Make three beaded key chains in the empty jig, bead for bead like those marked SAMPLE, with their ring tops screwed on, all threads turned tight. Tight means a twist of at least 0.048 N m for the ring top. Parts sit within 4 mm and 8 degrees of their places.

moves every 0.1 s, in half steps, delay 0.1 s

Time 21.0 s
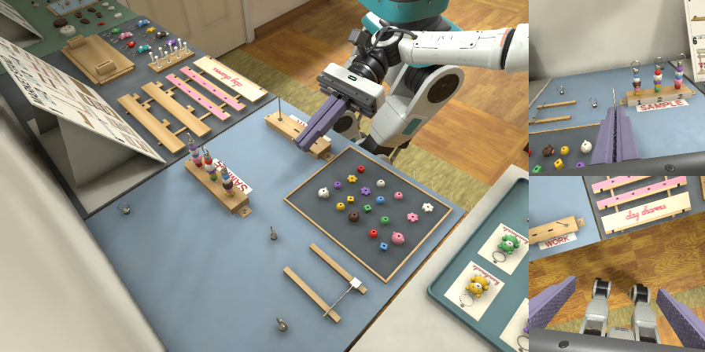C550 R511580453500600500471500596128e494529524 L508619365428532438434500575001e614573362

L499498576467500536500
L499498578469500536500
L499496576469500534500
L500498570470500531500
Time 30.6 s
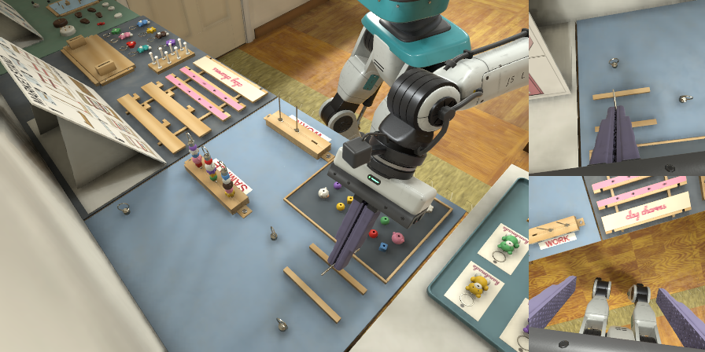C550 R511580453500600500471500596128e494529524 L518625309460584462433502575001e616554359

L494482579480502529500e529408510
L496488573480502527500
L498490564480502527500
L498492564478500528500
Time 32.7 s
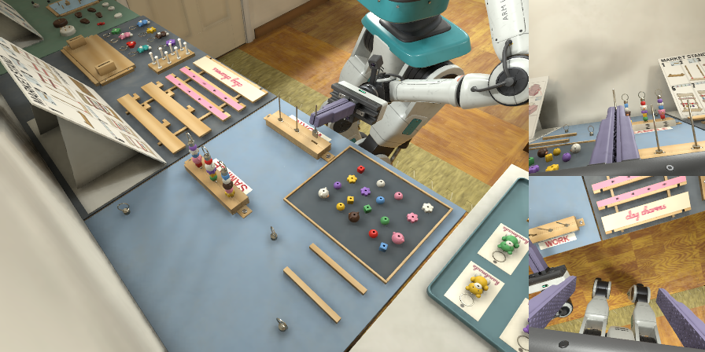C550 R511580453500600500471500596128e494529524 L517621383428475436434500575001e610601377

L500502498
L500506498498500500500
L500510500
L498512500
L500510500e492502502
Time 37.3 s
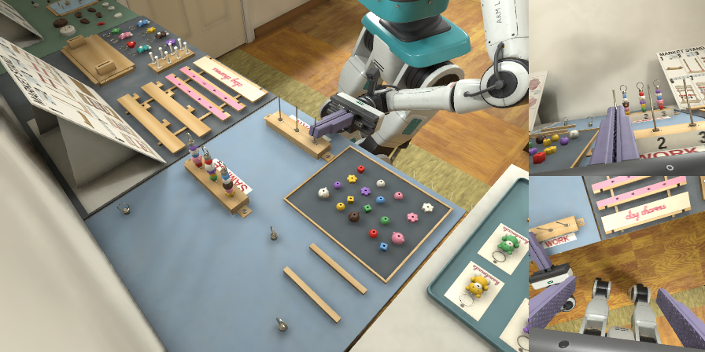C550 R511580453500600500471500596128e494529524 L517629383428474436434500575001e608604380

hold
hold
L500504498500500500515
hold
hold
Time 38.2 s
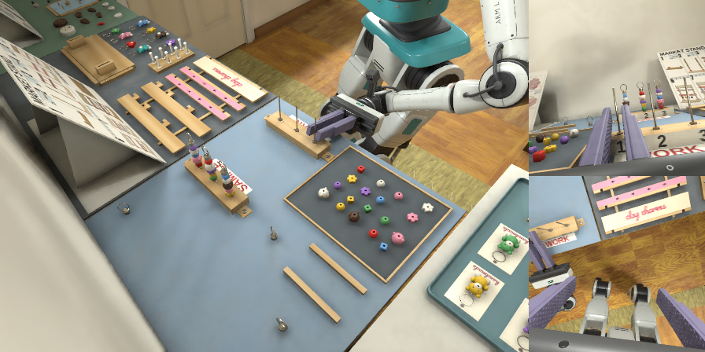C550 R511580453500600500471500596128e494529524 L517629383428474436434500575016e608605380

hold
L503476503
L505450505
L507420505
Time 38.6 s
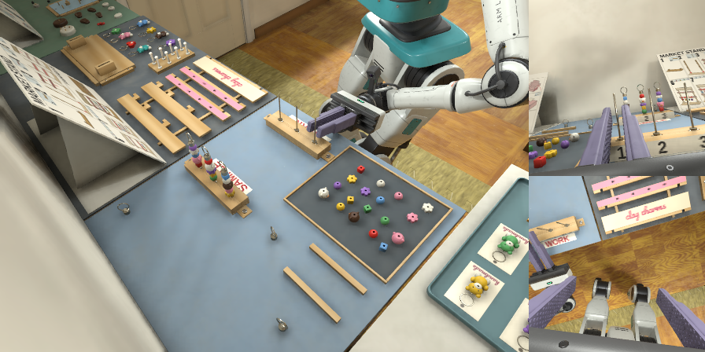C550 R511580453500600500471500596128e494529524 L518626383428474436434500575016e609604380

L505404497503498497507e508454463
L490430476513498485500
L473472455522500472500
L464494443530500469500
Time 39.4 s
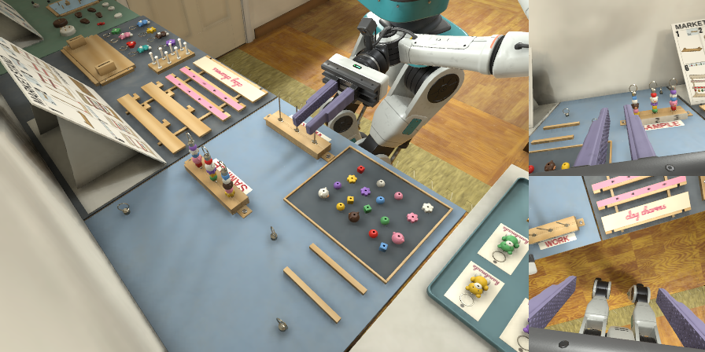C550 R511580453500600500471500596128e494529524 L509610366427519435434501575023e612577363

L498520457533498464500
L511526467533496466500
L521528477533494466500
L527528484533492466500
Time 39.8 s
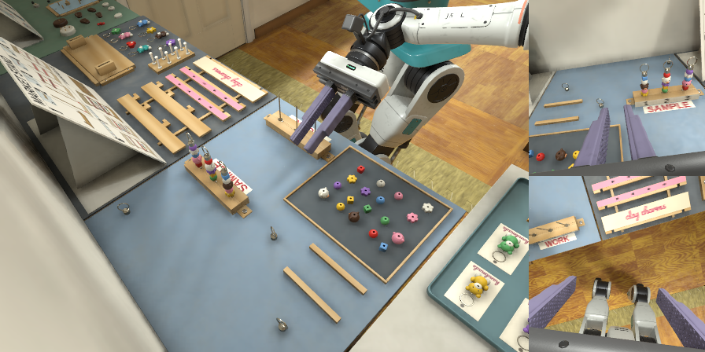C550 R511580453500600500471500596128e494529524 L509615357437552442433500574023e614562359

L529528491533490466500
L532530495533490466500
L534530498534490468500
L539530501534488468500
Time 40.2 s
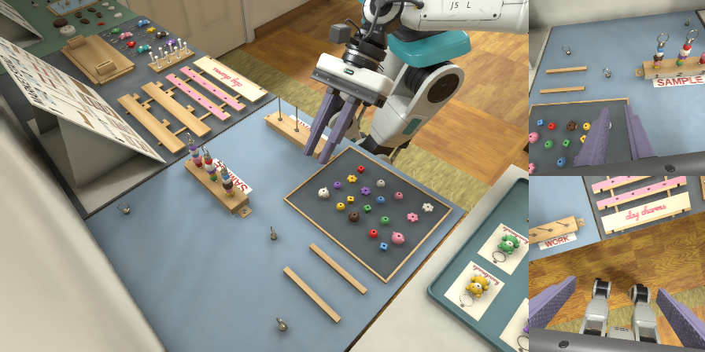C550 R511580453500600500471500596128e494529524 L515621355458579455428501569023e614558359

L542530505536488469500
L546532506536490469500
L549532507536490469500
L547532510536490471500
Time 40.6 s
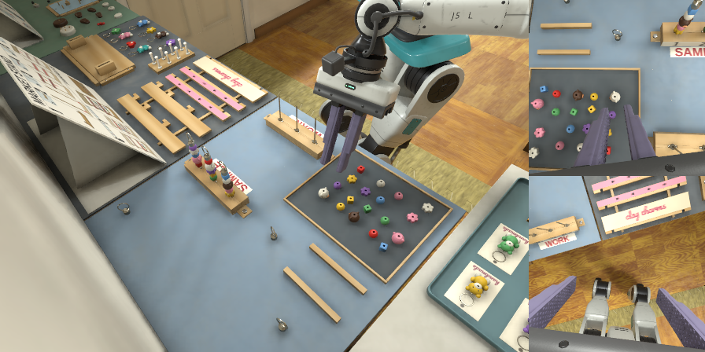C550 R511580453500600500471500596128e494529524 L525627356481595476422501563023e612559359

L545528510533490476500
L537520508527492482500
L524512507517494486500
L511506504
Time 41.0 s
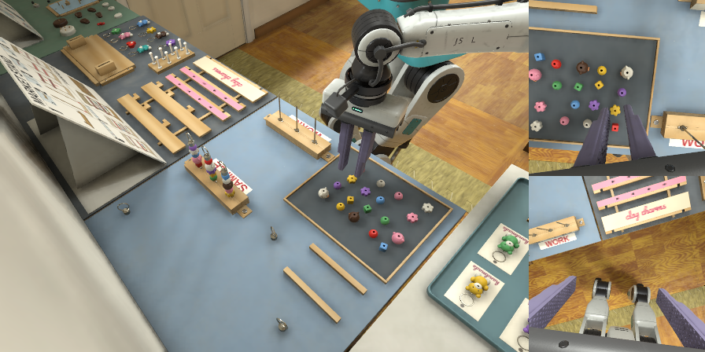C550 R511580453500600500471500596128e494529524 L534633358500600500418500558023e609562359

L504502501502500498500
hold
hold
L500514498
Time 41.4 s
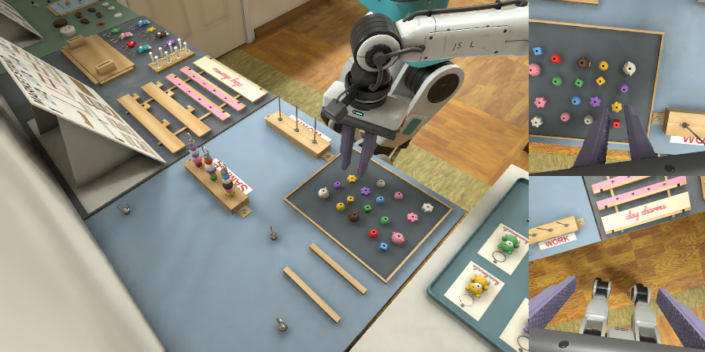C550 R511580453500600500471500596128e494529524 L535633358501600500418500558023e609562359

L500528498498498502500
L500530500
L500524500
L500520500
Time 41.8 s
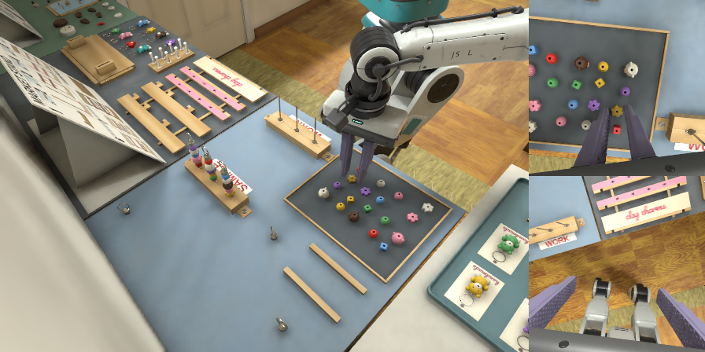C550 R511580453500600500471500596128e494529524 L535638358500600500418500557023e610562359

L500518500
L500512500
hold
hold
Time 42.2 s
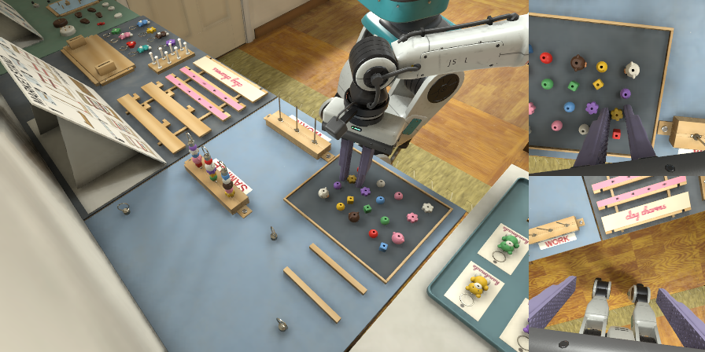C550 R511580453500600500471500596128e494529524 L535641358500600500418500557023e609564359

L500500500500500500489
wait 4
L500500500500500500494
hold
hold
L498482500
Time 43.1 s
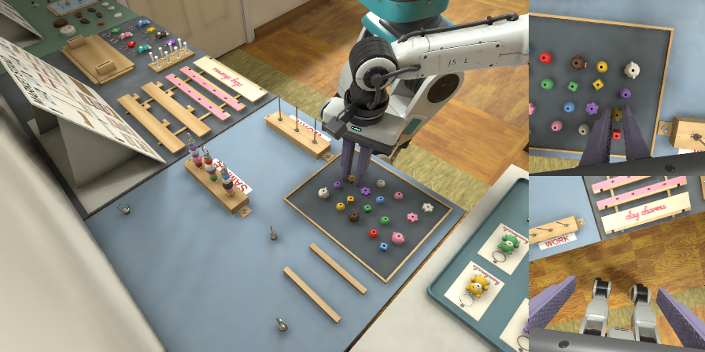C550 R511580453500600500471500596128e494529524 L535641358500600500418500557016e609564359

L495462505
L486440520500494500500
L474428537500488500500
L460432556502478498500e451520499
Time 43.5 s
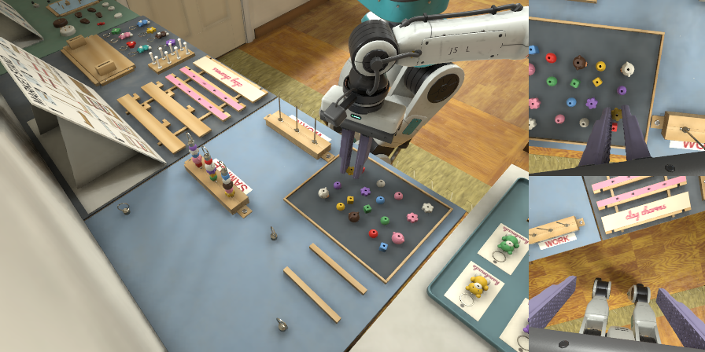C550 R511580453500600500471500596128e494529524 L532632361499600499416500554016e607564359

L448442569502470498500e431534504
L447452572500470500500
L452460567500474500500e428524510
L463470552500480500500e442504507
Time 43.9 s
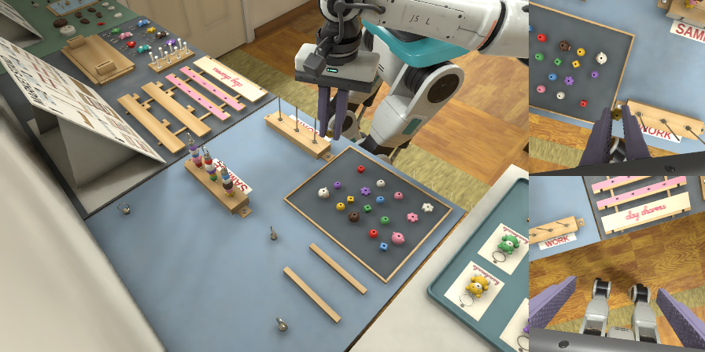C550 R511580453500600500471500596128e494529524 L523620374500600500407500538016e595569360

L475480534500488500500e466490502
L489490515e485490499
L497498505
hold
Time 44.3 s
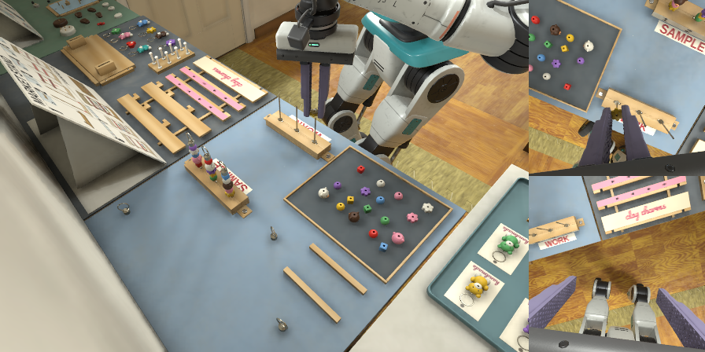C550 R511580453500600500471500596128e494529524 L517615382500600499404500528016e586569361

hold
L503508505502498500500
L506516509502496500500
L504518507
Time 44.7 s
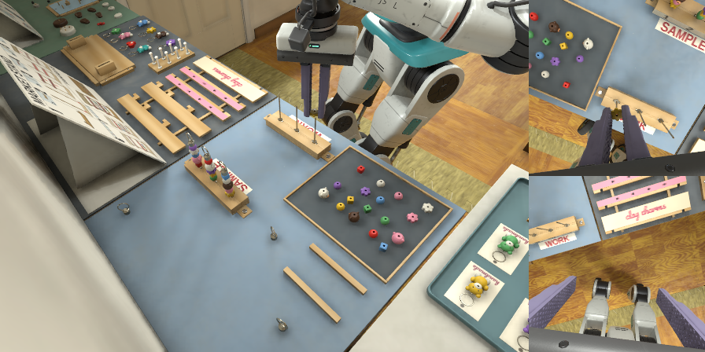C550 R511580453500600500471500596128e494529524 L518617383500600500404500527016e586569361

L501514504
L500512502
L500510502
L500506500
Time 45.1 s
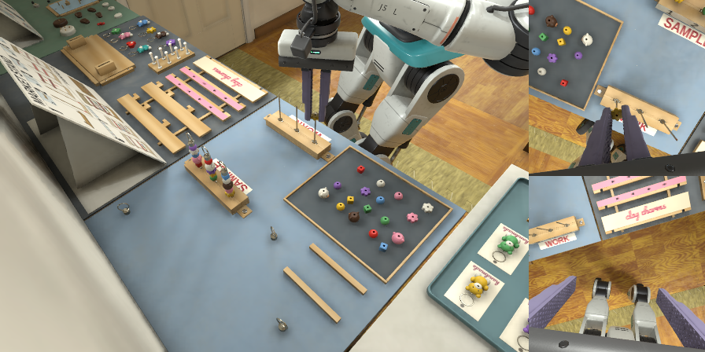C550 R511580453500600500471500596128e494529524 L518620384500600500404500527016e587570361

hold
hold
L500514500
L500530500
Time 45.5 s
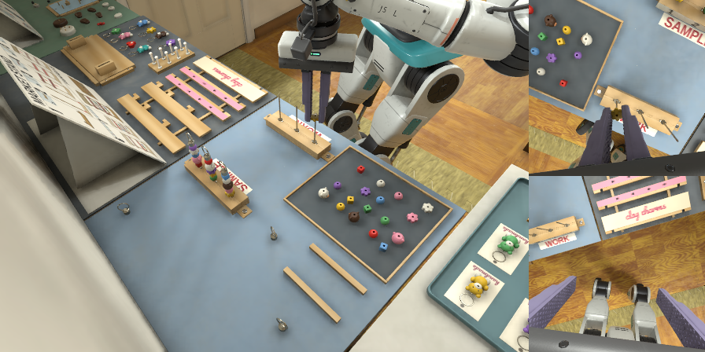C550 R511580453500600500471500596128e494529524 L518620384500600500404500527016e587570361

L500544500
L500550500500500502500
L500548500
L500542502
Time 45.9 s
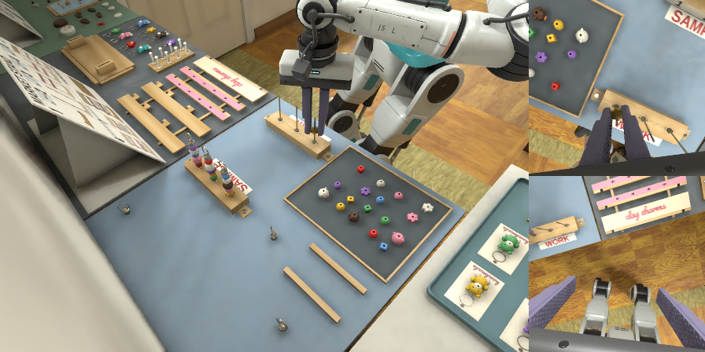C550 R511580453500600500471500596128e494529524 L518630384500600501404500527016e589572361

L500532500
L500520500500500500511
L500510500
hold
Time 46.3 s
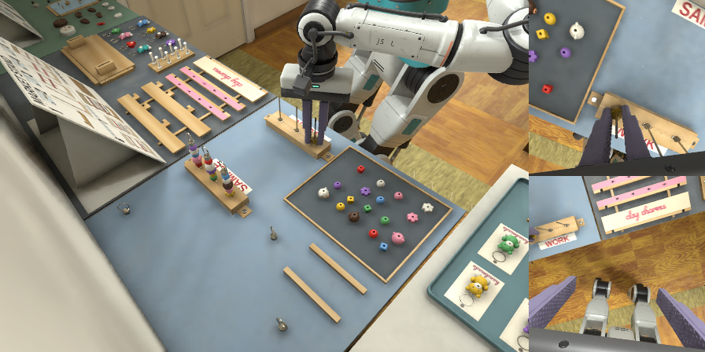C550 R511580453500600500471500596128e494529524 L518637384500600501404500527016e590574362

hold
hold
hold
L500476500
L500448500
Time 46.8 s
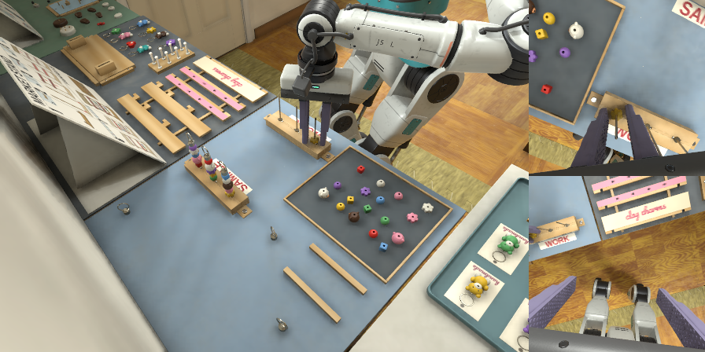C550 R511580453500600500471500596128e494529524 L518637384500600501404500527027e590575362

L502416498
L506398492
L530416469500506500500
L556452442500510498494
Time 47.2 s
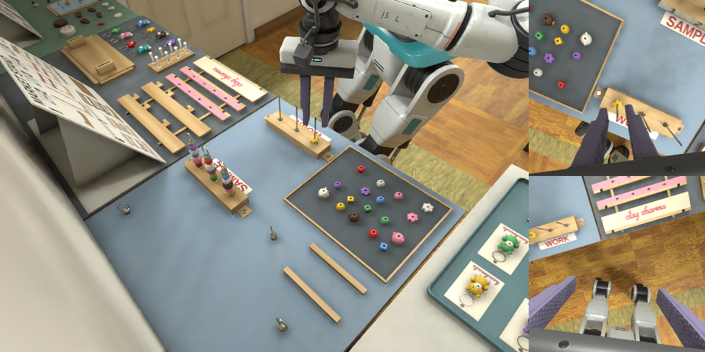C550 R511580453500600500471500596128e494529524 L519620383499600501404499527027e589570361

L573500426500512498500
L578538420500514500500
L580552418500516500500
L578554419500514500500
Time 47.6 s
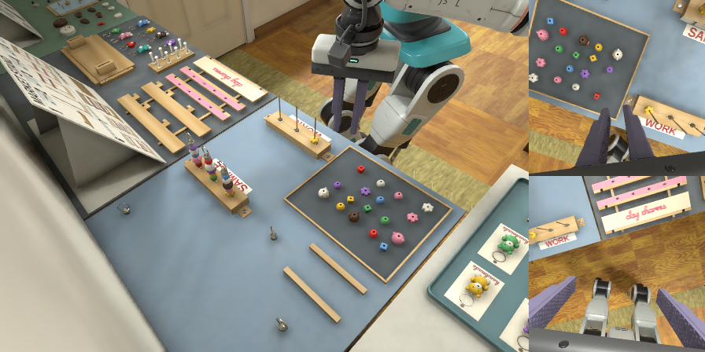C550 R511580453500600500471500596128e494530524 L533618368500600500406500535021e607559358

L576554421500514500500
L571550424500512500500
L556536440500510500500
L538524460
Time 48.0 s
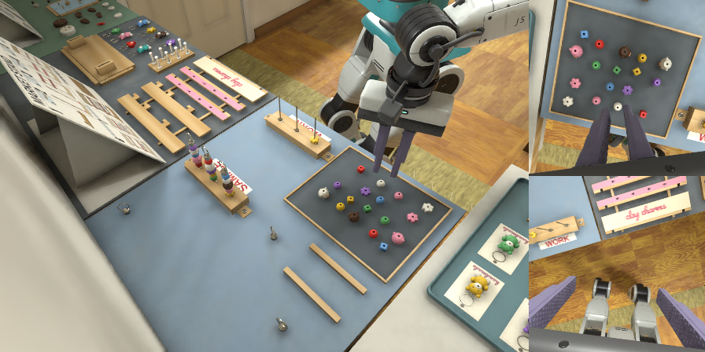C550 R511580453500600500471500596128e494530524 L550630351500600501411499545021e622544361

L518512481498504498500
L505504495
hold
hold
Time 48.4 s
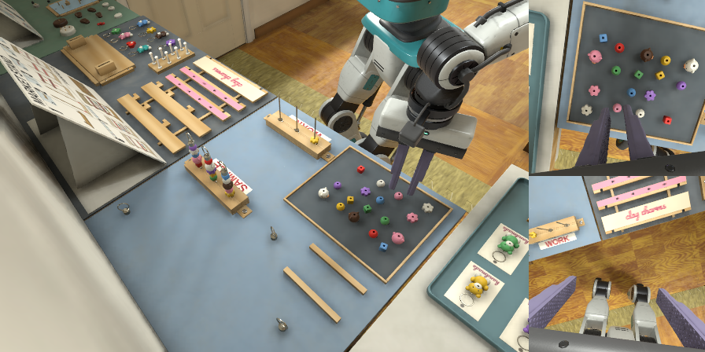C550 R511580453500600500471500596128e494529524 L555633345500600500413500549021e624541362

L500514502500498500500
L500526502
L500528500
L500524500
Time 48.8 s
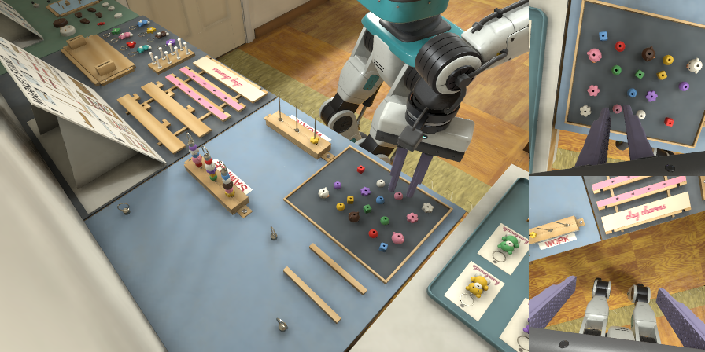C550 R511580453500600500471500596128e494529524 L555636345500600500412500548021e623542361

L500522500
L500520500
hold
hold
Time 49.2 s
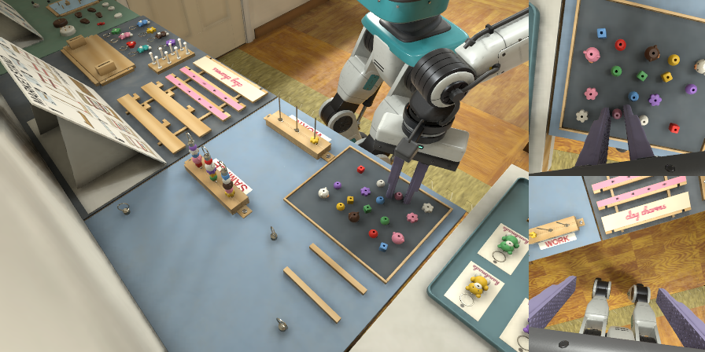C550 R511580453500600500471500596128e494529524 L555641345500600500412500548021e622544361

hold
L498500500500500500489
hold
hold
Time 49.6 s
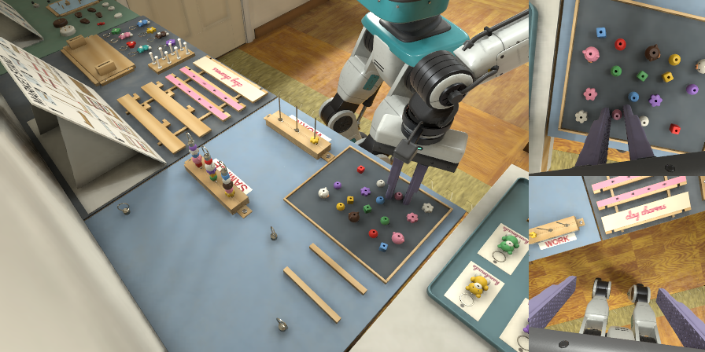C550 R511580453500600500471500596128e494529524 L555641345500600500412500548021e622544361

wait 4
L500500500500500500495
hold
hold
L498478502
L492456508
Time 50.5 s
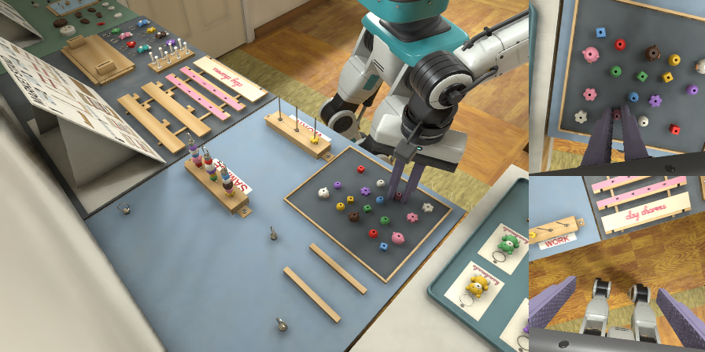C550 R511580453500600500471500596128e494529524 L555641345500600500412500548014e622544361

L471438527
L450434550
L432444569
L422458580
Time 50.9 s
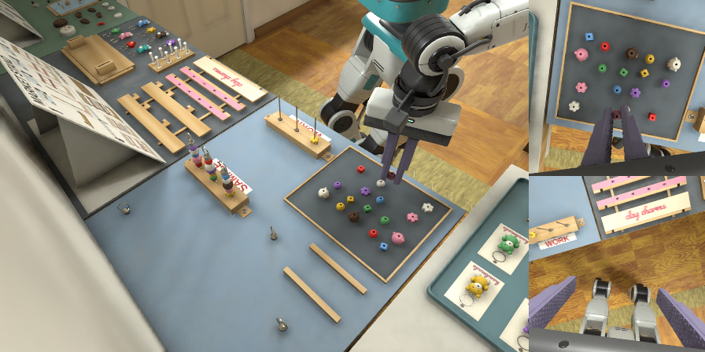C550 R511580453500600500471500596128e494529524 L549629352500600500412500548014e621545361

L416466583500502500500e421576487
L416470581e408570494
L418470580e398562503
L425472575e396552512
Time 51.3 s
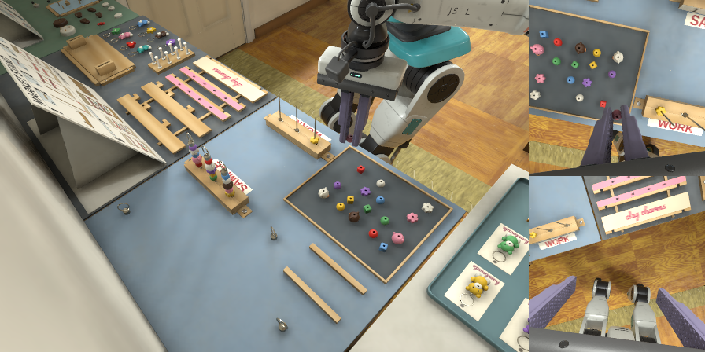C550 R511580453500600500471500596128e494529524 L531620369500600500412500548014e605561358

L442478559e419530513
L462486540e448508508
L482492519e478498503
hold
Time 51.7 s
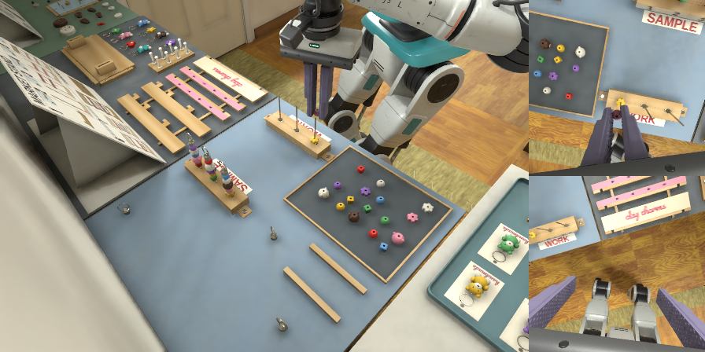C550 R511580453500600500471500596128e494529524 L518615382500600499412501548014e587568360

hold
hold
L503510503
L506518507
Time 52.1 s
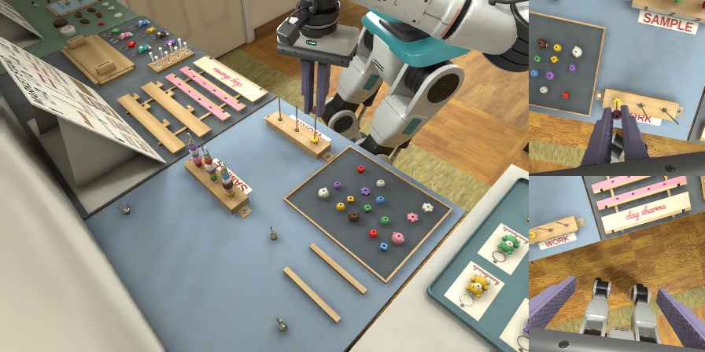C550 R511580453500600500471500596128e494529524 L517615383500600500412500548014e586568361

L505518505
L502514502
L500512500
L500510500
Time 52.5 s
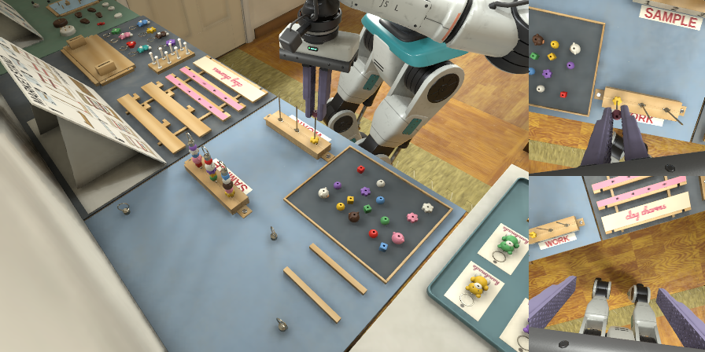C550 R511580453500600500471500596128e494529524 L518619384500600500412500548014e588569361

hold
hold
hold
L500520500
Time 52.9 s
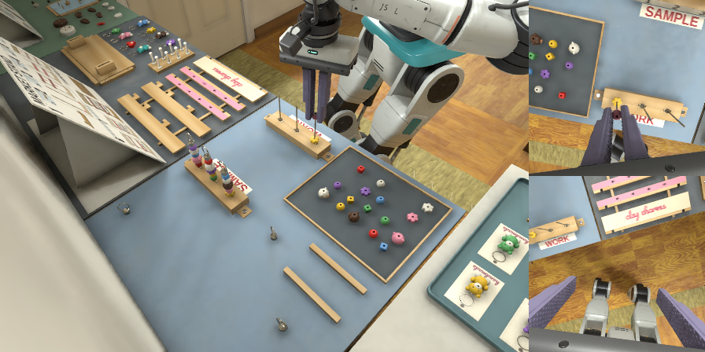C550 R511580453500600500471500596128e494529524 L518620384500600500412500548014e588569361

L500542500
L500554500
L500554500
L500544500
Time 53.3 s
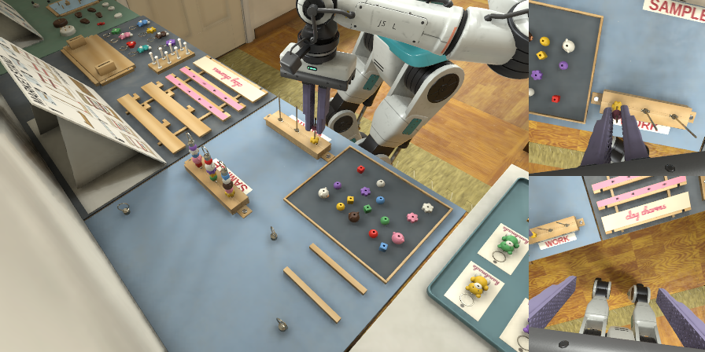C550 R511580453500600500471500596128e494529524 L518631384500600500412500548014e589572361

L500528500500500502511
L500514500
L500504500500500500500
hold
